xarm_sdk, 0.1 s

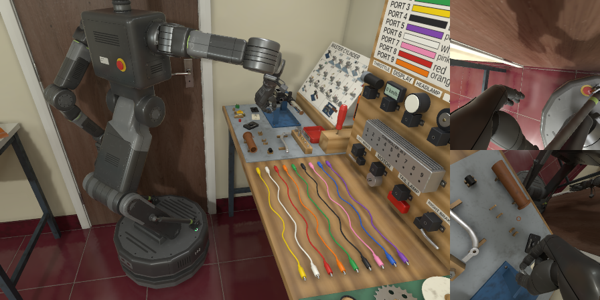R 357 -443 932, 62 -15 -77, -55 62 -56, 0, tips 15 35 125, 16 57 126, 6 42 68, -9 39 61, -21 38 56. L -71 258 531, -11 -55 -83, 5 -84 54, 96, tips 15 12 123, 21 -106 124, 4 -106 125, -13 -107 122, -28 -104 102. Base. Camera -747 -974 1484, 69 49 -54, 58 -82 0
right.set_servo_cartesian([356.8, -443.4, 931.6, -144.0, 17.5, -126.0])
right.set_gripper_position(0)
right.move_thumb(15.4, 35.0, 124.7)
right.move_index(16.3, 56.8, 126.1)
right.move_middle(6.5, 42.4, 67.7)
right.move_ring(-9.3, 38.8, 60.9)
right.move_little(-20.6, 38.3, 55.6)
left.set_servo_cartesian([-70.7, 257.7, 531.3, 146.8, 6.8, -0.9])
left.set_gripper_position(850)
left.move_thumb(15.1, 12.0, 123.1)
left.move_index(21.1, -105.7, 124.2)
left.move_middle(4.0, -106.2, 125.3)
left.move_ring(-12.5, -106.9, 121.5)
left.move_little(-28.1, -104.4, 102.2)
base.move(0.0, 0.0, 0.0)

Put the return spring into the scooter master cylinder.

right.set_servo_cartesian([399.0, -444.1, 949.5, -124.4, 11.4, -123.1])
right.move_thumb(16.0, 40.0, 123.4)
right.move_index(17.0, 51.6, 124.3)
right.move_middle(6.4, 42.2, 67.5)
right.move_ring(-9.4, 38.8, 60.6)
right.move_little(-20.1, 38.3, 55.8)
left.set_servo_cartesian([-70.4, 257.3, 531.4, 146.8, 6.8, -0.9])
base.move(0.3, -0.1, 0.0)
